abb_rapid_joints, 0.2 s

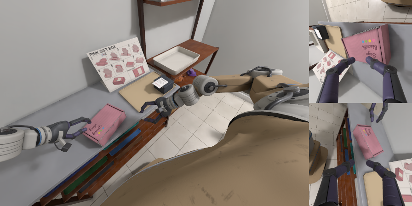R joints 42 65 -66 133 -31 -18 117, 341 -141 151, 39 69 -61, 85 -1 53, 28, tips 0 -22 146, 0 22 147. L joints 59 42 -61 111 -61 -20 68, 436 125 146, 35 -54 -76, -18 76 -62, 26, tips 0 21 147, 0 -21 147. Torso joints 557. Base. Head -32 52. Camera 80 -38 600, 53 -33 -78, -52 -85 0
T_ROB_R: MoveAbsJ [41.9,65.0,-65.6,133.1,-30.6,-18.4,116.6], vmax, fine, tool0;
T_ROB_R: g_MoveTo 27.7;
T_ROB_R: Set_thumb [0.0,-22.5,146.0];
T_ROB_R: Set_index [0.0,21.8,146.6];
T_ROB_L: MoveAbsJ [58.8,42.2,-61.2,110.7,-61.4,-19.7,67.9], vmax, fine, tool0;
T_ROB_L: g_MoveTo 25.6;
T_ROB_L: Set_thumb [0.0,21.3,146.5];
T_ROB_L: Set_index [0.0,-20.9,146.8];
Set_torso [557.0];
Set_base [0.0,0.0,0.0];
Set_head [-31.6,51.6];

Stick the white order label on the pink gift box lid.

T_ROB_R: MoveAbsJ [41.9,65.0,-65.6,133.0,-30.7,-18.2,116.6], vmax, fine, tool0;
T_ROB_R: g_MoveTo 27.3;
T_ROB_R: Set_thumb [0.0,-22.1,146.4];
T_ROB_R: Set_index [0.0,21.6,146.7];
T_ROB_L: MoveAbsJ [58.8,42.2,-61.2,110.7,-61.3,-19.8,67.9], vmax, fine, tool0;
T_ROB_L: g_MoveTo 25.3;
T_ROB_L: Set_thumb [0.0,21.9,146.7];
T_ROB_L: Set_index [0.0,-20.8,146.9];
Set_base [-3.7,13.2,-2.5];
Set_head [-31.5,51.6];
